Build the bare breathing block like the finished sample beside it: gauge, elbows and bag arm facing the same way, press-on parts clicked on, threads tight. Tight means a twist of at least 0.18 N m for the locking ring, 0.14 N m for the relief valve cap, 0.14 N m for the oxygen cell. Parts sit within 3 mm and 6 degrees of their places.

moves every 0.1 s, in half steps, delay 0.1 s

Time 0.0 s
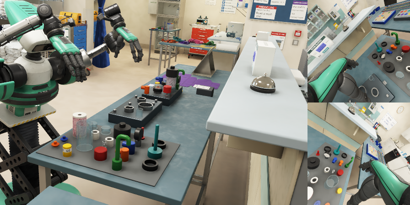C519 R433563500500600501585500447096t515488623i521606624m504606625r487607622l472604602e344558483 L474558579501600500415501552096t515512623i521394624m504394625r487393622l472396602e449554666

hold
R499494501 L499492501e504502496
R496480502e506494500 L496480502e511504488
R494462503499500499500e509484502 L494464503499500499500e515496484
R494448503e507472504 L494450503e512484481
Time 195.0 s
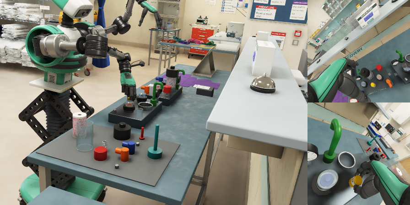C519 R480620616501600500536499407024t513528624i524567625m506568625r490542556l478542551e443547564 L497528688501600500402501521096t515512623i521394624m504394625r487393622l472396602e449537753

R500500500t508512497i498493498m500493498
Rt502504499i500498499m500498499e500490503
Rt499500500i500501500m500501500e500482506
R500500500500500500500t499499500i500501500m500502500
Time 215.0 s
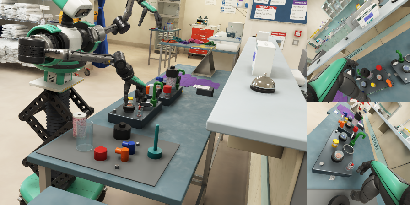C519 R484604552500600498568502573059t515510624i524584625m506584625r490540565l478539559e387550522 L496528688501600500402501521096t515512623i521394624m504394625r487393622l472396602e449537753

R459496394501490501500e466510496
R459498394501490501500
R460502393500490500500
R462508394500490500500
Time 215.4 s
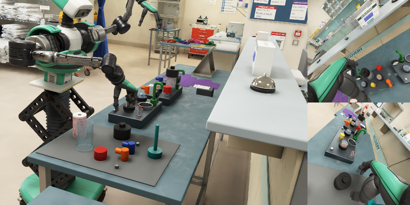C519 R475603530500600499563501578060t515509624i524584625m506584625r490540566l478539559e381552521 L497528688501600500402501521096t515512623i521394624m504394625r487393622l472396602e449537753

R462514394500490500500
R462522397500490500500
R462532400500490500500
R465546408500490503500
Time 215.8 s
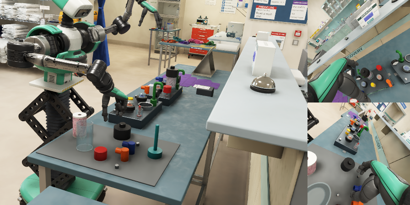C519 R467607508500600499557500582060t515509624i524584625m506584625r490540566l478539559e382554521 L497528688501600500402501521096t515512623i521394624m504394625r487393622l472396602e449537753

R470560420499490501500e544506503
R481566444500492500500e544508505
R489562468499494499500
R494550486499496501500
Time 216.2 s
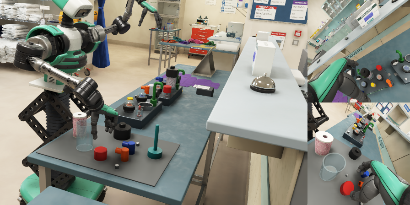C519 R461619494500600500552500586060t515509624i524584625m506584625r490540566l478539559e390556522 L497528688501600500402501521096t515512623i521394624m504394625r487393622l472396602e449537753

R497534494499496501500
R500516500
R500506500
R500500500
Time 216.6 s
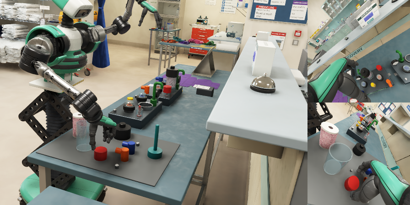C519 R461625493499600500549501587060t515509624i524584625m506584625r490540566l478539559e392557522 L497528688501600500402501521096t515512623i521394624m504394625r487393622l472396602e449537753

hold
hold
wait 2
R500518500
R500538500t500505500i500497500m500497500
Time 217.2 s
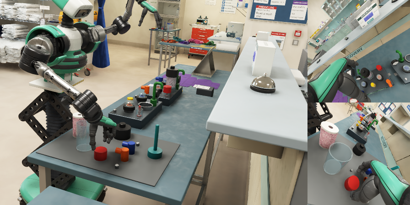C519 R461626492499600500550501587060t515509624i524584625m506584625r490540566l478539559e393558522 L496528688501600500402501521096t515512623i521394624m504394625r487393622l472396602e449537753

R500542500t500507500i500494500m500495500
R500532500m500495500
R500516500t500505500i500495500m500495500
Rt500504500i500495500m500495500
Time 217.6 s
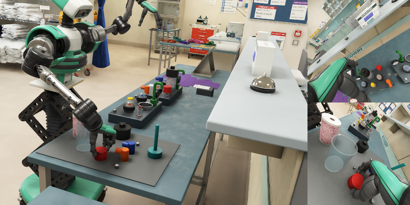C519 R461633492499600500550501587047t515516624i524578625m506579625r490540566l478539559e395561523 L497528688501600500402501521096t515512623i521394624m504394625r487393622l472396602e449537753

Ri500495500m500495500
Rt500503500i500496500m500495500
Rt500502500i500499500m500499499
R500500500t501510499i499497500m500496499r500500499l501500499
R500496500t501518497i499493499m500493498r500500497l501500497
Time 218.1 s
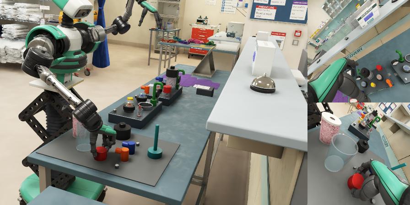C519 R461633492499600499550501587043t515517624i524575625m506575625r490540565l479539559e395561523 L497528688501600500402501521096t515512623i521394624m504394625r487393622l472396602e449537753

R499478501501496499500t501520496i499491499m500491498
R500454503501488499500t501520496i499489498m500489497r500500497
R505426515500478500500i499488498r500500497l501500497
R513408531500470500500
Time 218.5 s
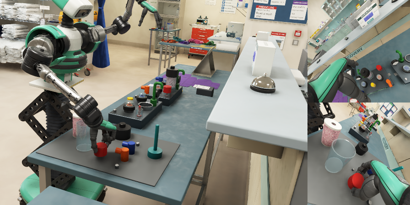C519 R461625494500600500542500591040t515519624i524575625m506575625r490540562l479539556e395558523 L496528688501600500402501521096t515512623i521394624m504394625r487393622l472396602e449537753

R519410550500464500500i499489498r500500497
R527422568500462500500r500500497l500500498
R532438584499462501500e516472504
R535452595499464501500e520476505
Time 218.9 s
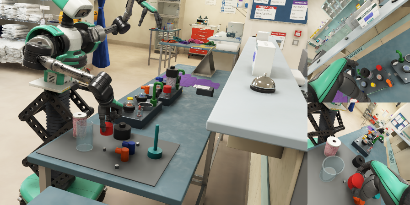C519 R467609507500600499517501599040t515519624i524574625m506574625r491540558l479539553e396552523 L496528688501600500402501521096t515512623i521394624m504394625r487393622l472396602e449537753

R536468599501464501500r499501498l500501499e527484509
R536478599503464500500e533488511
R533486588501468499500
R528492575500472500500t501520495r500502499l500501499
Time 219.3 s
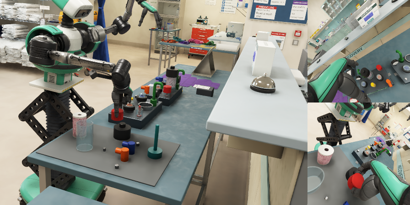C519 R474603527500600499492501600040t515519624i524574625m506574625r490541557l479540552e402549525 L497528688501600500402501521096t515512623i521394624m504394625r487393622l472396602e449537753

R524498563500478500500
R521500557500480500500
R525500567500476500500
R532500584501470501500e551488528
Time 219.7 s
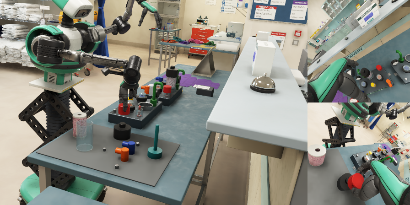C519 R479603540500600499475501597040t515519624i524574625m506574625r490542556l478541551e408549528 L496528688501600500402501521096t515512623i521394624m504394625r487393622l472396602e449537753

R538500598501466501500
R539500602501464499500
R538502603500464500500
R536502596500466500500e563498553
